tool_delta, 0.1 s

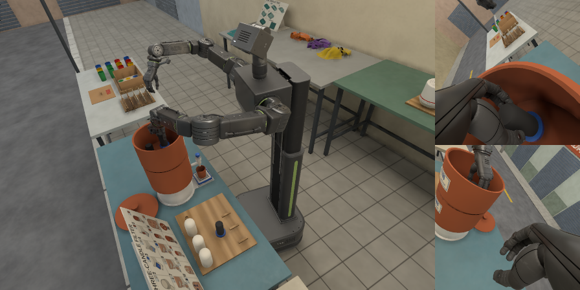R -420 672 1256, 0 100 0, -49 0 -87, 22, tips 13 22 105, 20 57 105, 5 56 105, -8 34 56, -18 33 50. L -361 770 969, 0 100 -2, 66 -1 -75, 39, tips 14 -13 105, 20 -65 105, 5 -65 105, -8 -36 48, -19 -35 44. Base. Camera 1858, -7 66 75, 99 11 0

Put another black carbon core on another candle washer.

R499499501500500500501t500499499i500500500r500500500l500500499 L502499500501501434505t500502500i500497500m500498500r500502504l501501502 B500500500
